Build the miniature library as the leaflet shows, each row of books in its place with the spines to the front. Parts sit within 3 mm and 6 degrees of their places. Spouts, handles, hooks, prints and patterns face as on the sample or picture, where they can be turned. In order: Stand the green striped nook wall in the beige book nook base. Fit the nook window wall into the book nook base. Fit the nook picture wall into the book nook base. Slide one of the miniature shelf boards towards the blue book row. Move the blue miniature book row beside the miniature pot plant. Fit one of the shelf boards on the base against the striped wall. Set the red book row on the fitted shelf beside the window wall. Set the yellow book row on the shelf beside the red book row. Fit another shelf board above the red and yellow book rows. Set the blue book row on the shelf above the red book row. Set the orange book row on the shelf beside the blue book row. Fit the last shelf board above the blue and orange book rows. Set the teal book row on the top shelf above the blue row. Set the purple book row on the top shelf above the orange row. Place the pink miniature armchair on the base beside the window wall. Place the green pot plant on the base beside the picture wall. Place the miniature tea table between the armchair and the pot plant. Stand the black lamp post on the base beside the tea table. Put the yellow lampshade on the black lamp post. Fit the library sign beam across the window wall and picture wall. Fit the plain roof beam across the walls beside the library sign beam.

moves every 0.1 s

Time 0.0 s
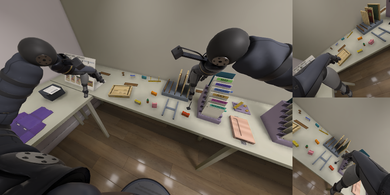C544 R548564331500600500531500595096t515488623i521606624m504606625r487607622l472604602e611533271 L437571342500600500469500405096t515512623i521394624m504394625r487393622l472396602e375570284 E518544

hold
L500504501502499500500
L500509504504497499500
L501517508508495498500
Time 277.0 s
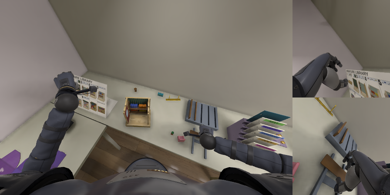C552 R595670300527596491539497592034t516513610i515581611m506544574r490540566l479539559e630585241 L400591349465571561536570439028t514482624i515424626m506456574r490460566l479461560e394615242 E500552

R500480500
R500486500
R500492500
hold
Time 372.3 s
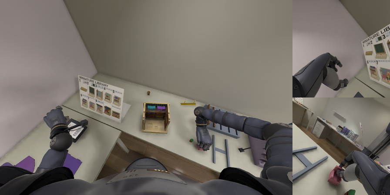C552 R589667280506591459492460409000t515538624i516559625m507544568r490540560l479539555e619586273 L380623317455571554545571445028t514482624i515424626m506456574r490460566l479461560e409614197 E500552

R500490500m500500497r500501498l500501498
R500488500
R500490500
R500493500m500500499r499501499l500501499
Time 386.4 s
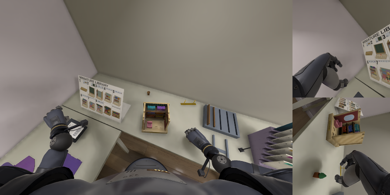C552 R573656295533576557423487562020t515522624i515572625m506544574r490540566l478539559e634575225 L380623317455571554545571445028t514482624i515424626m506456574r490460566l479461560e409614197 E500552

R513507481500500500500
R508504490
R504501496
hold
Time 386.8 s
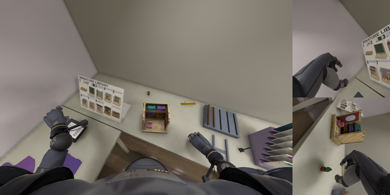C552 R576658291533575557423487562020t515522624i515572625m506544574r490540566l478539559e635571224 L380623317455571554545571445028t514482624i515424626m506456574r490460566l479461560e409614197 E500552

hold
hold
R500508500500499500500
R500517501500498500500
R501521501500498500500
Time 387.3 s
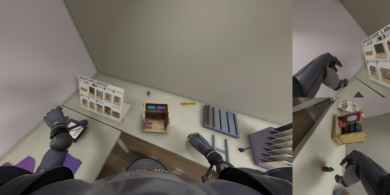C552 R576661291532575557422487561020t515522624i515572625m506544574r490540566l478539559e634573223 L380623317455571554545570445028t514482624i515424626m506456574r490460566l479461560e409614197 E500552

R500522500
R500520500
R500516500
R500509500
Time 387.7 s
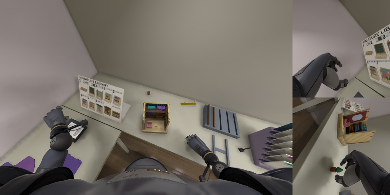C552 R576670291531575558421487560020t515522624i515572625m506544574r490540566l478539559e631580220 L380623317455571554545571445028t514482624i515424626m506456574r490460566l479461560e409614197 E500552

R500503500
hold
Rt500505500i500497500
Rt500506500i500496500
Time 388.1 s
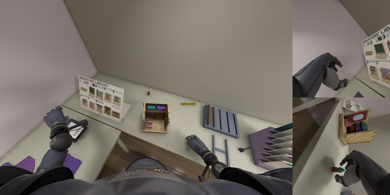C552 R576670291531575558421487560017t515524624i515570625m506544574r490540566l478539559e631581220 L380623317455571554545571445028t514482624i515424626m506456574r490460566l479461560e409614197 E500552

hold
Rt500504500i500496500
Rt500504500i500496500
Rt500504500i500496500
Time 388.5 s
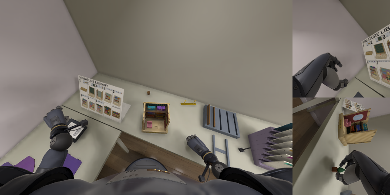C552 R576670291531575558421487560010t515529624i515566625m506544574r490540566l478539559e631581220 L380623317455571554545571445028t514482624i515424626m506456574r490460566l479461560e409614197 E500552

Rt500504500i500496500
Rt499504500i500496500
Rt499504500i500496500
Rt500503499i500497499
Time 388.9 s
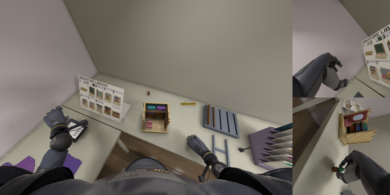C552 R576670291531575558421487560006t515533625i515563626m506544574r490540566l478539559e631581220 L380623317455571554545571445028t514482624i515424626m506456574r490460566l479461560e409614197 E500552

Rt501505498i501495498m500500497r500501498l501500498
Rr500500497
Rt501507499i501493499m500500497r500500497l501500497
Rm500500497r500500497
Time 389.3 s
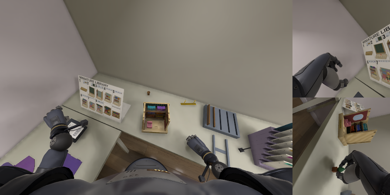C552 R576670291531575558421487560005t515533624i515563625m507544571r490540563l479539557e631581220 L380623317455571554545571445028t514482624i515424626m506456574r490460566l479461560e409614197 E500552

Rm500500497r500500497l500500498
R500499499
R499491498t501506498m500500497r500501498l500501498
R496484494501501500500
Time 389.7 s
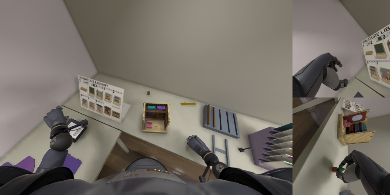C552 R576668291531575558421487560005t515533625i515562626m507544567r490541560l479540554e631580220 L380623317455571554545571445028t514482624i515424626m506456574r490460566l479461560e409614197 E500552

R488487480502506500500
R479493466503510501500
R472497461504514502500e479526468
R468499463505517502500e469534462
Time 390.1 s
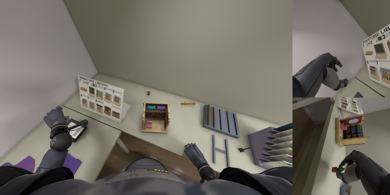C552 R566665277539573555433482572005t515533624i515562626m507544566r490541560l479540554e627584212 L380623317455571554545571445028t514482624i515424626m506456574r490460566l479461560e409614197 E500552

R463500470506518501500
R459502476506518500500
R456503486505518500500
R454503496505518500500
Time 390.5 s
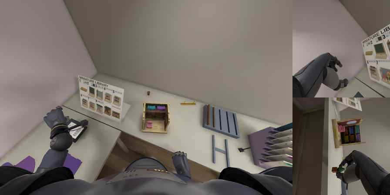C552 R549666268553569549454475585005t515533624i515562626m507544566r490541560l479540554e606602195 L380624317455571554545571445028t514482624i515424626m506456574r490460566l479461560e409614197 E500552

R455502510506517500500
R458500522506517500500
R465497533505517500500
R472494539505518500500
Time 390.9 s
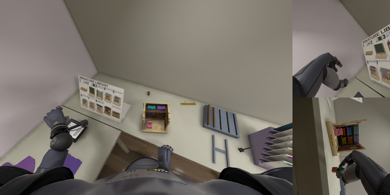C552 R533665278565565539478467592005t515533624i515562626m507544566r490541560l479540554e576617192 L380624317455571554545571445028t514482624i515424626m506456574r490460566l479461560e409614197 E500552

R478492543505518499500
R483490545505517498500
R487490546505517498500e456519545
R490490546505517498500e469518559
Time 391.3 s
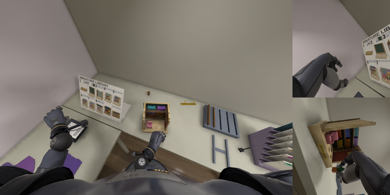C552 R527661295575561527498461592005t515533624i515562626m507544566r490541560l479540554e552627207 L380624317455571554545571445028t514482624i515424626m506456574r490460566l479461560e409614197 E500552

R492490541504514498500e480514560
R495492533503511498500e488508551
R498495521502508499500e494504535
R499496511501504500500e497501520
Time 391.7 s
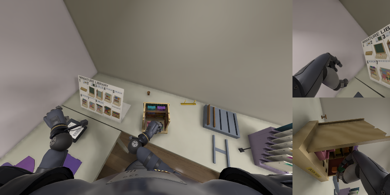C552 R525658309580558515514457589005t515533624i515562626m507544566r490541560l479540554e546631228 L380623317455571554545570445028t514482624i515424626m506456574r490460566l479461560e409614196 E500552

R500498504e500500509
R500500501500500500500
hold
hold
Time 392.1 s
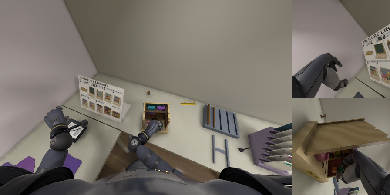C552 R525657310580558515514456589005t515533624i515562626m507544566r490541560l479540554e545631231 L380624317455571554545571445028t514482624i515424626m506456574r490460566l479461560e409614197 E500552

R500500500501499498500
R500501499502499497500e505501506
R500504499502499496500
R500508500501499497500e506501510
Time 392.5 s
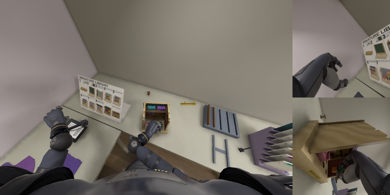C552 R525659309583553518511454588005t515533624i515562626m507544566r490541560l479540554e547631232 L380623317455571554545571445028t514482624i515424626m506456574r490460566l479461560e409614197 E500552

R499511500501499498500e505501510
R500511500e504500509
R500509500e503500507
R500507500e502500506
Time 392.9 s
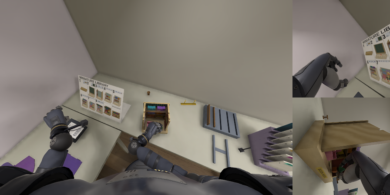C552 R525663310583552519510453588005t515533624i515562626m507544566r490541560l479540554e549631236 L380623317455571554545571445028t514482624i515424626m506456574r490460566l479461560e409614197 E500552

R500504500e501500504
R500502500
R499500499
R498500498e501500504
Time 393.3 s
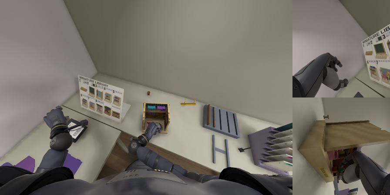C552 R524664309583552519510453588005t515533624i515562626m507544566r490541560l479540554e549631237 L380623317455571554545571445028t514482624i515424626m506456574r490460566l479461560e409614197 E500552

R497500497e501500504
R498500498499500501500
R500499500496501504500
R502499502493501508500
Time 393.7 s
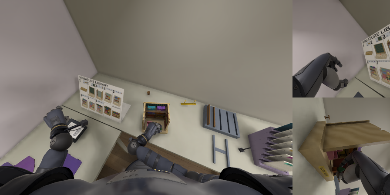C552 R524663309581556516512457589005t516533624i515562626m507544566r490541560l479540554e549631238 L380623317455571554545571445028t514482624i515424626m506456574r490460566l479461560e409614197 E500552

R503499503491501510500
R504499503491501510500
R504500502491501510500
R503501502492500509500
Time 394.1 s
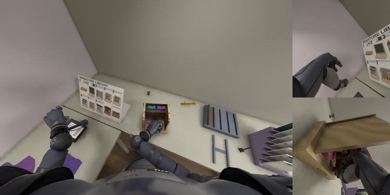C552 R525664310572569507519471594005t516533624i515562626m507544566r490541560l479540554e551631236 L380623317455571554545571445028t514482624i515424626m506456574r490460566l479461560e409614196 E500552

R502501502495500505500
R502501501
R502501501
R502501501
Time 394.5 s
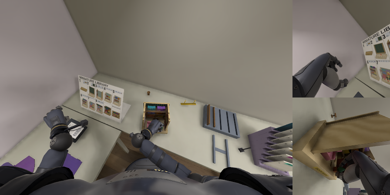C552 R526664310570571504520475595005t515533624i515562626m507544566r490541560l479540554e552631236 L380623317455571554545571445028t514482624i515424626m506456574r490460566l479461560e409614197 E500552

R501501501t502506499i501493498r500501499
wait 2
Rt501504499i500495499
Rt500501500i500498500
Rt500499500i500501500
Rt500498500i500502500
Rt500497500i500503500
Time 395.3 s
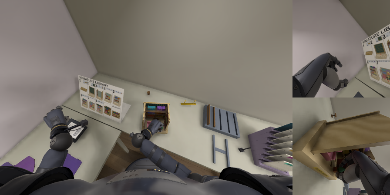C552 R526665310570571504520475595007t516532625i515564626m507544566r490542559l479540554e552631236 L380623317455571554545571445028t514482624i515424626m506456574r490460566l479461560e409614197 E500552

Rt500495500i500504500
Rt500493500i500505500m500499503r500500502l500500502
Ri500504499m500500505r500500503l500500503
Rm500500505r500500504l500500503
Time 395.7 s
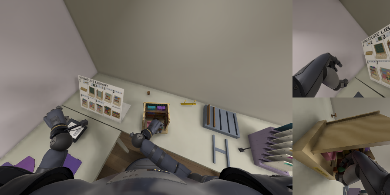C552 R526665310570571504520475595016t516525625i515569625m507543570r490542561l478540556e552631236 L380623317455571554545571445028t514482624i515424626m506456574r490460566l479461560e409614197 E500552

Rm500500504
R500498500r500500502l500500502
R500492500m499500502r500500502
R500486499
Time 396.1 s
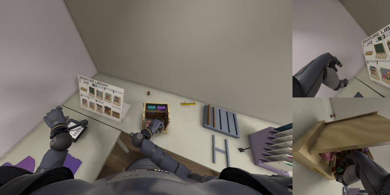C552 R526662310570571505520475595017t516524625i515570625m506543573r490542564l478540558e552631236 L380623317455571554545571445028t514482624i515424626m506456574r490460566l479461560e409614197 E500552

R500482497i500499500r500499501l500499501
R500481495m500500501r500499501
R500486496
R500492497r500499501l501499501
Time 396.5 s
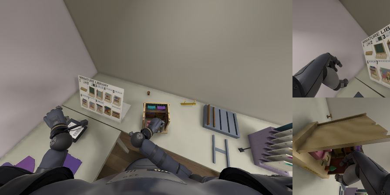C552 R526656309570571505520475595017t516524625i515569625m506543574r490541565l478539559e552631236 L380623317455571554545571445028t514482624i515424626m506456574r490460566l479461560e409614197 E500552

R500496498500500500500
hold
hold
hold
R498491501500500502500t500493499i500507500
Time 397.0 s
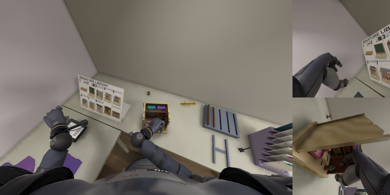C552 R526655308570572505520475595017t516524625i515569625m506543574r490540566l479539560e552631235 L380623317455571554545571445028t514482624i515424626m506456574r490460566l479461560e409614197 E500552

R496480502500499503500e499500506
R493468505499498506500
R491459508499497509500e493499513
R488454512499496510500e495497529
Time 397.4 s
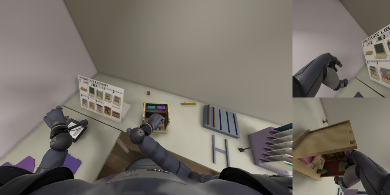C552 R523642311563578506519477595027t515518624i515576625m506543574r490540566l479539560e550631239 L380623317455571554545571445028t514482624i515424626m506456574r490460566l479461560e409614197 E500552

R487454516499496511500e498494545
R486457523498496511500e491491545
R485462530498496511500e482489538
R484470536498496512500e483486538
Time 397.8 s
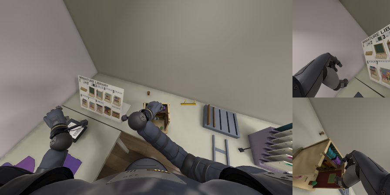C552 R516624320549587507517482597027t515518624i515576625m506543574r490540566l479539560e546628256 L380623317455571554545571445028t514482624i515424626m506456574r490460566l479461560e409614196 E500552

R483478541498496512500e491483543
R485486546498496512500e501481545
R487493549498496512500e508479544
R490498551498496512500e515478541
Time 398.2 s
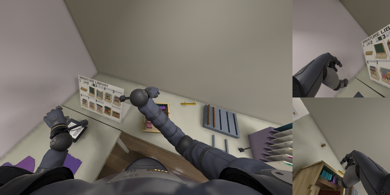C552 R509618339533594506513489598027t515518624i515576625m506543574r490540566l479539560e545619275 L380623317455571554545571445028t514482624i515424626m506456574r490460566l479461560e409614196 E500552

R493502551498496511500e519476538
R496505551498496512500e516478530
R497507551498496512500e509482522
R499510551497496512500e510481522
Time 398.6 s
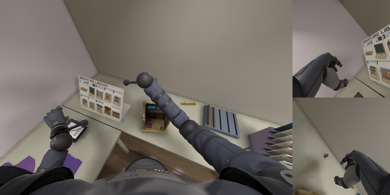C552 R505620361516599504509494599027t516518624i515576625m506543574r490540566l479539560e550610289 L380624317455571554545571445028t514482624i515424626m506456574r490460566l479461560e409614196 E500552

R501512550497496511500e508482520
R503511542498497510500e504486514
R503510532499498508500
R503507520500498505500
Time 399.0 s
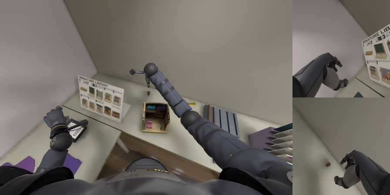C552 R505623379502600500505500600027t516518624i515576625m506543574r490540566l479539560e552603296 L380623317455571554545571445028t514482624i515424626m506456574r490460566l479461560e409614196 E500552

R502505511500499502500
R502503504500500501500
R501502501
hold
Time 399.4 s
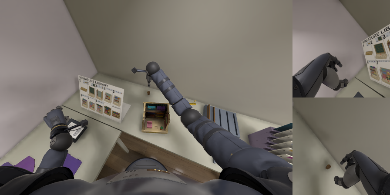C552 R505625382500600500503500600027t516518624i515576625m506543574r490540566l479539560e552602297 L380623317455571554545571445028t514482624i515424626m506456574r490460566l479461560e409614197 E500552

hold
hold
hold
B504500500
B517500500
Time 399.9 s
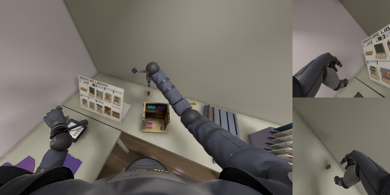C552 R505625382500600500504500600027t515518624i515576625m506543574r490540566l479539560e552602298 L380623317455571554545571446028t514482624i515424626m506456574r490460566l479461560e409614197 E500552

B531500500
B537500500
B530500500
B516500500
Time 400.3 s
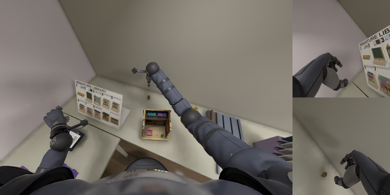C553 R505626381500600499504501600027t516518624i515576625m506543574r490540566l479539560e552602295 L380624316455571554545570445028t514482624i515424626m506456574r490460566l479461560e409614194 E500552

hold
hold
hold
hold
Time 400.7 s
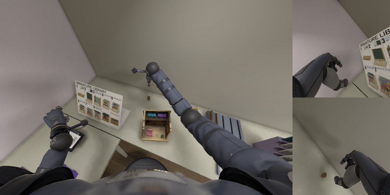C552 R505624383500600500504500600027t515518624i515576625m506543574r490540566l479539560e552602299 L380623318455571555545571446028t514482624i515424626m506456574r490460566l479461560e409614199 E500552

hold
hold
hold
hold
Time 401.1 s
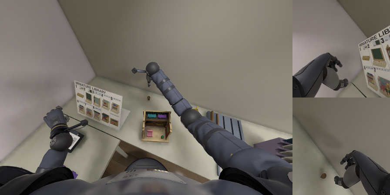C552 R505625382500600500504500600027t515518624i515576625m506543574r490540566l479539560e552602297 L380624317455571554545570445028t514482624i515424626m506456574r490460566l479461560e409614196 E500552

R500508499
R500520501
R500533501
R500540500
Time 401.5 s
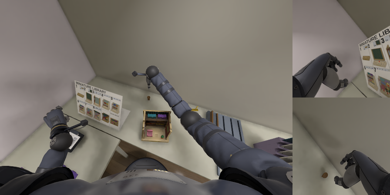C552 R505633382500600500504500600027t516518624i515576625m506543574r490540566l479539560e552604295 L380624317455571554545570445028t514482624i515424626m506456574r490460566l479461560e409614196 E500552

R500545498
R500545499501500500500
R500539499
R500530500
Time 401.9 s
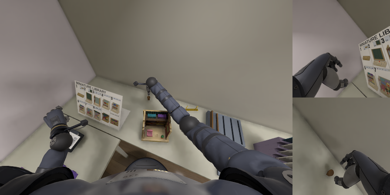C552 R505651382500600500504500600027t515518624i515576625m506543574r490540566l479539560e551609291 L380623317455571554545571445028t514482624i515424626m506456574r490460566l479461560e409614197 E500552

R500519500
R500510500
hold
hold
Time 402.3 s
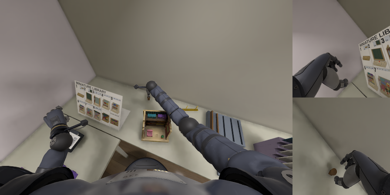C552 R505657382500600500504500600027t515518624i515576625m506543574r490540566l479539560e550609290 L380623317455571554545571445028t514482624i515424626m506456574r490460566l479461560e409614197 E500552

hold
hold
R500507500e504497503
R500515501e506495506
R501520502
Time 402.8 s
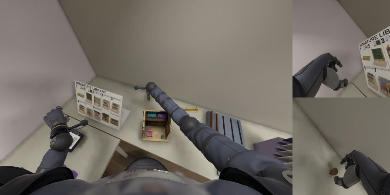C552 R505660382500600500504500600027t516518624i515576625m506543574r490540566l479539560e551608291 L380623317455571554545571445028t514482624i515424626m506456574r490460566l479461560e409614197 E500552

R501522502
R500520501e498498502
R500515500e501496504
R500508500e502497503
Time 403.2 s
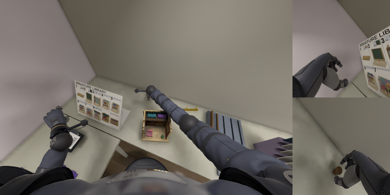C552 R505668382500600500504500600027t516518624i515576625m506543574r490540566l479539560e551607292 L380623317455571554545571445028t514482624i515424626m506456574r490460566l479461560e409614197 E500552

hold
R501500500
Rt500504500i500497500
Rt500505500i500496500
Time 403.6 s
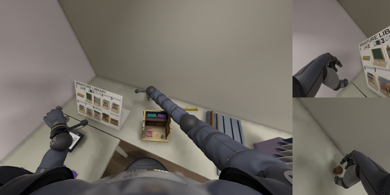C552 R505669383500600500504500600027t515518624i515576625m506543574r490540566l479539560e551607293 L380623317455571554545571445028t514482624i515424626m506456574r490460566l479461560e409614197 E500552

Ri500496500
R500500500t499503500i499496500
Rt499503500i499496500
Ri500496500
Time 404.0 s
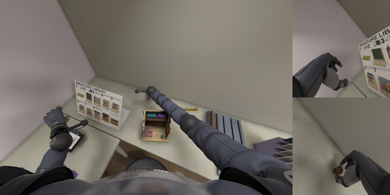C552 R505669382500600500504500600019t515523624i515571625m506543574r490540566l479539560e551607293 L380623317455571554545571445028t514482624i515424626m506456574r490460566l479461560e409614197 E500552

Rt500503500i500495500
Ri500495500
Rt500503500i500495500
Ri500495500
